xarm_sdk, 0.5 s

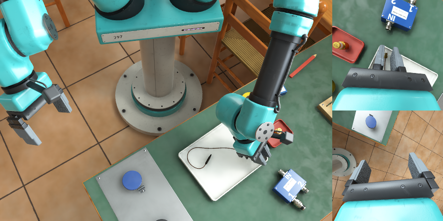R 618 -310 261, 47 23 -85, 80 -52 30, 94. L 700 213 42, 43 45 -78, 73 -69 0, 18. Camera 918 -96 875, -43 7 -90, 14 99 1
right.set_servo_cartesian([617.6, -310.1, 261.4, 160.5, -25.4, 65.2])
right.set_gripper_position(850)
left.set_servo_cartesian([700.0, 212.9, 41.7, 179.7, -38.7, 46.9])
left.set_gripper_position(164)

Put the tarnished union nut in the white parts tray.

right.set_servo_cartesian([617.7, -310.1, 261.3, 160.5, -25.4, 65.2])
left.set_servo_cartesian([653.7, 212.7, 126.6, 179.7, -38.7, 46.9])
left.set_gripper_position(539)
